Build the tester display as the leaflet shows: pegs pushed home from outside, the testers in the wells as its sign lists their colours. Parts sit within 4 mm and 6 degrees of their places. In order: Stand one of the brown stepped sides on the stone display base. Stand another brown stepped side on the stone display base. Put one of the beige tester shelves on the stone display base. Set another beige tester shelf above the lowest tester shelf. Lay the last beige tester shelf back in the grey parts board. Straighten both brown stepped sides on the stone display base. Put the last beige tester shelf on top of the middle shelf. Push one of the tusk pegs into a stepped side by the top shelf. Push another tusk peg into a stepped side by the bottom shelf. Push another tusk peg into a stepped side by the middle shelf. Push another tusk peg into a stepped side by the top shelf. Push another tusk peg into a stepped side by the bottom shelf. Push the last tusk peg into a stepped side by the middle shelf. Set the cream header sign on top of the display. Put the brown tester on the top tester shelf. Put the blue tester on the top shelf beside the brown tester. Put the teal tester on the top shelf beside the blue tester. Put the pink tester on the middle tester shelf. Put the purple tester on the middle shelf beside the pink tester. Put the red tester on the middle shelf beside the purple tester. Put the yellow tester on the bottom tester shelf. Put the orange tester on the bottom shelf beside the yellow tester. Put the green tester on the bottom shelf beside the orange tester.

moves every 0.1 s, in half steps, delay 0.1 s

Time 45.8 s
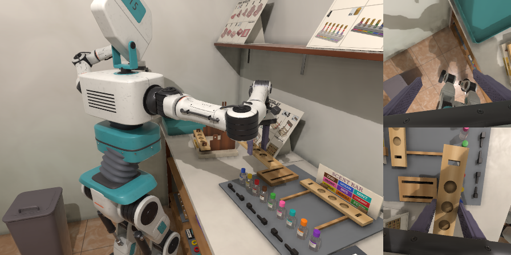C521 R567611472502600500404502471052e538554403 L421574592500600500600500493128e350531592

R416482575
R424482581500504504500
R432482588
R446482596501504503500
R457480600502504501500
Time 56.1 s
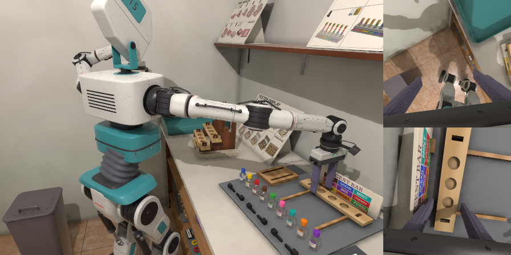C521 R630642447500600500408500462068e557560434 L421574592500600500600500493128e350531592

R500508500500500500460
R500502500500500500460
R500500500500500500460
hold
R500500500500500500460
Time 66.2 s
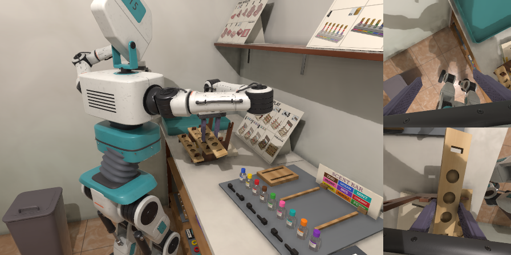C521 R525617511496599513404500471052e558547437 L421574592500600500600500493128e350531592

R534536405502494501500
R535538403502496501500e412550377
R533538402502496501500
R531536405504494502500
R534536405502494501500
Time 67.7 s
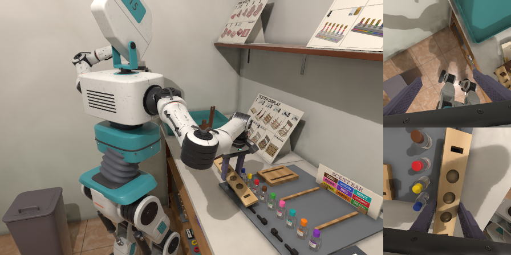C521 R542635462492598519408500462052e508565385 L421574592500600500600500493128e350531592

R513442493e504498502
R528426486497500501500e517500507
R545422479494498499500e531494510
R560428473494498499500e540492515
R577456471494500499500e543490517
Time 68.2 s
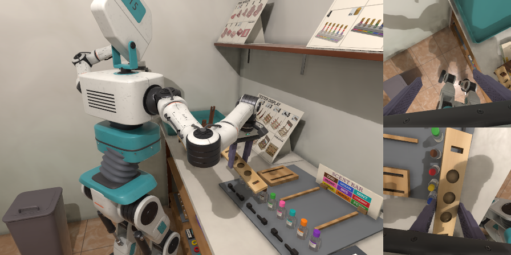C521 R549618458493598517408500461052e511564386 L421574592500600500600500493128e350531592

R592490473492500498500e549484520
R599518477492500498500e549484522
R599534481493500496500e549488527
R596542475494500494500e543488526
R592544468494500494500e540494526
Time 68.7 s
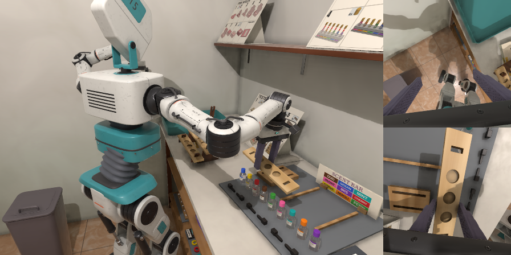C521 R575619452493599511408498461052e524561392 L421574592500600500600500493128e350531592

R587546457493500496500
R582548446493500496500
R573552437491500495500
R564552432
R554556434494500494500
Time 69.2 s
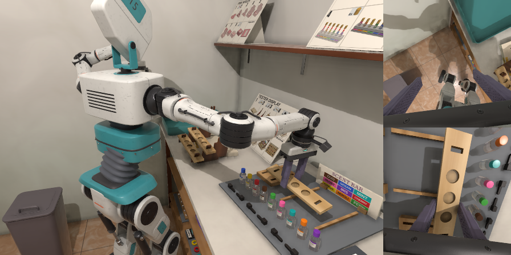C521 R595630440494600506408497461052e533558399 L421574592500600500600500493128e350531592

R544556444494500494500e515506515
R525550466
R508538489
R500520496498500499500
R500506500
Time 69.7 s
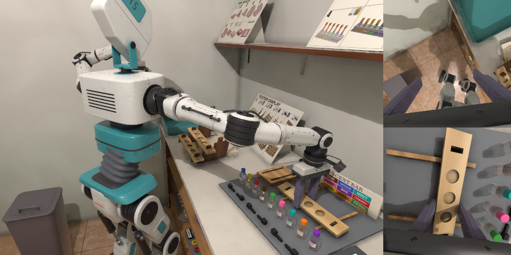C521 R604644429497600503408498461052e538558403 L421574592500600500600500493128e350531592

hold
hold
hold
R500504500
R500510500
R500512500
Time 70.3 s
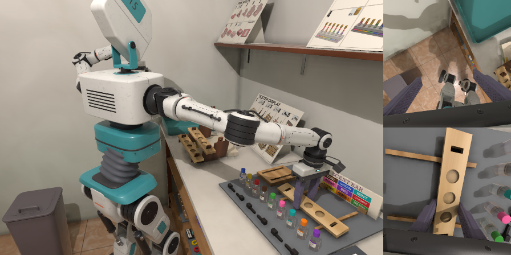C521 R604645429497600502408498461053e538558403 L421574592500600500600500493128e350531592

R500500500
hold
hold
hold
hold
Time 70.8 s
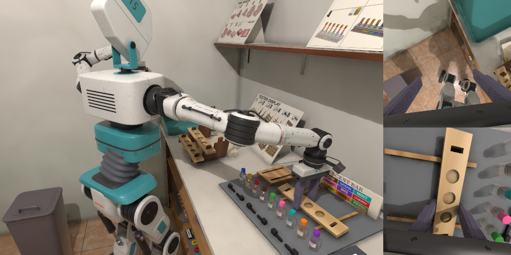C521 R604645429497600502408498461052e538558403 L421574592500600500600500493128e350531592

hold
R500500500500500500515 L500500500500500500460
L500500500500500500460
L500500500500500500460
hold
L500500500500500500460
L500500500500500500460
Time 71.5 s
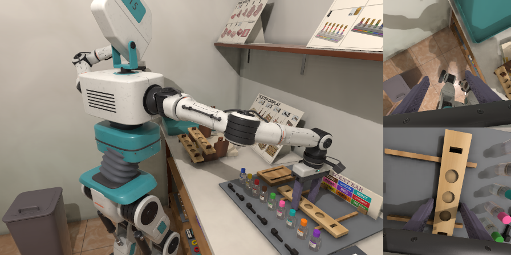C521 R604645429497600502408498461067e538558403 L421574592500600500600500493088e350531592

L500500500500500500460
L500500500500500500460
L500500500500500500460
L500500500500500500477
hold
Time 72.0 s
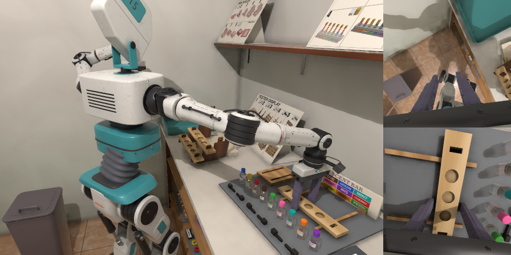C521 R604645429497600502408498461067e538558403 L421574592500600500600500493040e350531592

hold
R500492500
R501472498
R495452504500498500500 L505502498500502500500
R482438520499490497500 L523508492504508502500
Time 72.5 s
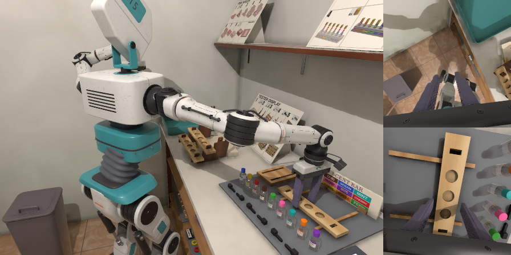C521 R604642429497600502408498461067e537558403 L421574592500600500600500493040e350531592

R471432537498480495500 L544514485507516504500
R456440556499470493500e478508481 L563520480511522504500
R445450572499462493500 L573524478514526503500
R442452578500460491500 L577526476514528503500
R439452578502460492472 L580524475512528502500e585478507
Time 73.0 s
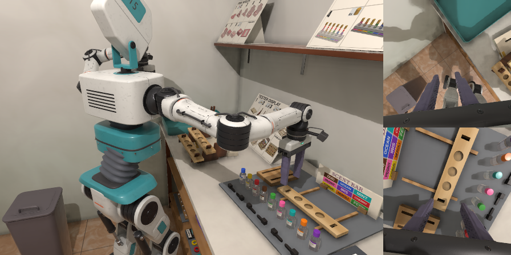C521 R593624443504600502421504439067e531559397 L436579587497600509597505474040e364527596

R439452578503460495500 L580524475512526502500
R441452579503460495500 L579522477513526500500
R440452581504460493500 L579524477514528499500
R437452582504460493500e517504514 L580524475514528499500
R437450582506458494500e523506517 L581524476514528499500
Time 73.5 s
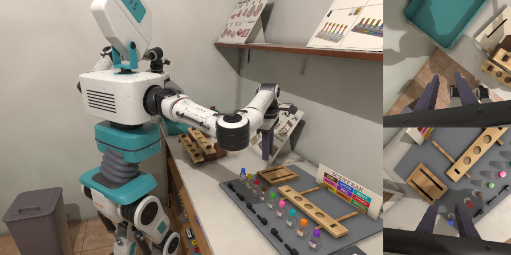C521 R577611464511599506450511414039e531558397 L458586580499597523587512451040e388523597

R439450583507458495500 L581524476513528498500
R437452582507460495500 L581524476514528496500
R437450582507460495500 L581522476514528496500e571498475
R437450582507460495500 L582522474514528496500e568498471
R437452582509460496500 L582522474515528494500
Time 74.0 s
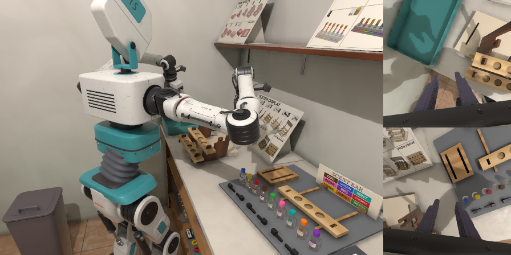C521 R560597486514598517487518403039e539557404 L481592573508594534571519432040e411523592

R437452582509458496500 L582524474513526493500
R436460584509458496500 L584522475513526493500
R436486584510460499500 L584522475513528493500
R441520575510464499500 L584522475514528492500
R460562549507474499500 L583522472512528491500
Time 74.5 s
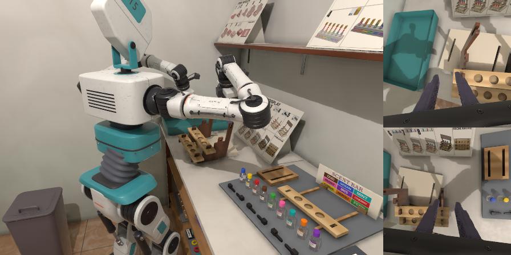C521 R542588509509595529525526407039e551551420 L504599566522588542553526419040e428525583

R479588525504486500500 L578522474511526492500
R493584510 L565516481509522491500
R499562502 L546510486507516492500
R501530498502500501500 L523504495
R501508498
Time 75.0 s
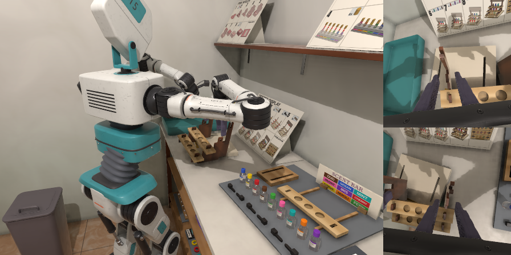C521 R538607514507595532534528410039e551553421 L521603560535583544538530413040e438530575

hold
hold
R500500500 L499500502
R500500500500500500496 L499500502500502500496
R499510502 L498510504498504499500
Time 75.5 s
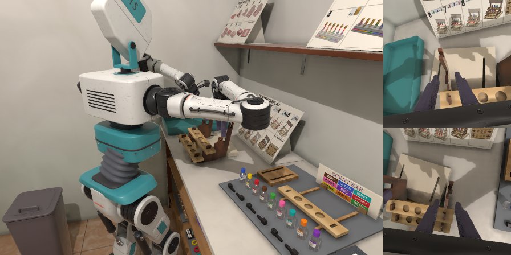C521 R538607514507594532534528410039e551553420 L521603561536582544538530412040e439530575

R496524507 L495522509496504498500
R496536511500498500500 L493536512496504498500
R495546513 L494546515498504499500
R495550513 L494550515
R495552513 L494552515
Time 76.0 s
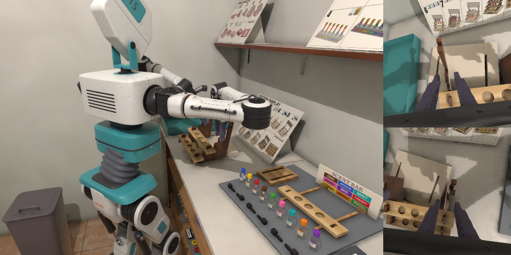C521 R537616516506595532535528411035e552554422 L520612564538583541535528411036e437533579

R495544513 L495544513
R496532511e507498513 L497534510
R497520505 L497522505
L499510502
R500502500
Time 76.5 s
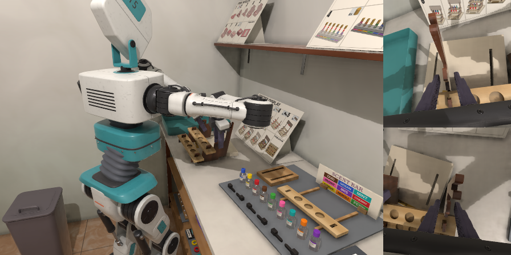C521 R536625519506595532535528411035e554554426 L519621566538583541535528411036e437538581

R500500500500500500464 L500498500500500500464
hold
L500500500
hold
hold
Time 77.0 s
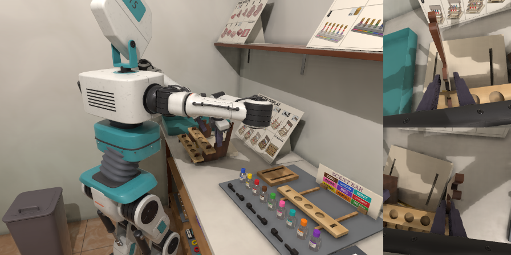C521 R536625519506594532535528411008e554555426 L519621566538583541535528411022e437538581

hold
hold
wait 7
R498494499 L500494500
R498486499 L500488500
R500482500 L499484502498500499500
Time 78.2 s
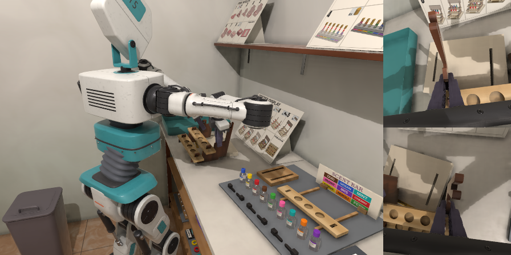C521 R536625519506595532535528410008e554555426 L519621566538583541535528410008e437538581

R500484500498500499500 L499486502496500498500
R499482502494500499500 L501488503495500497500
R500478504488500498500 L502488505490500497500
R501474507482502495500 L502490508484502496500
R501474510479502493500 L504492509479502493500
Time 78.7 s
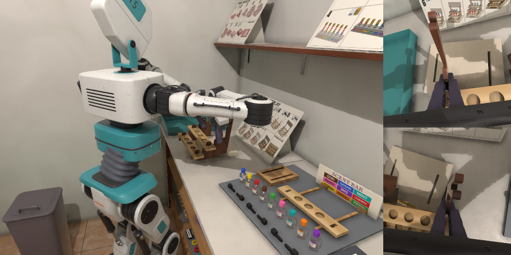C521 R536620519508596527535523409008e556554430 L519617567540584537535523409008e434537583

R500474512479502493500 L506492510477502492500
R502476513480502491500 L506492510479502493500
R503482511483502493500 L508494511483502493500
R505488512489504496500 L509498512489504496500
R508494515494506499500 L514498517
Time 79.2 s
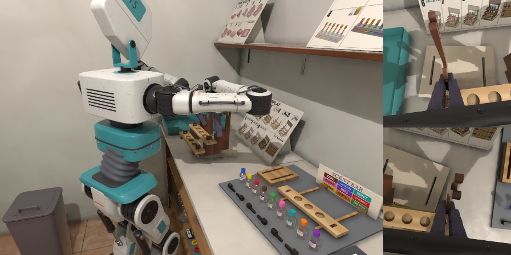C521 R537614522515598510535504406008e560552450 L520616569546586520534504406008e424540591

R509498521500506500500 L522498523498506499500
R514500528502508501500 L531500531500510500500
R519500536500510500500 L535500540500510500500
R522500539500512500500 L541500545500510500500
R523500542500512500500 L543500546500512500500
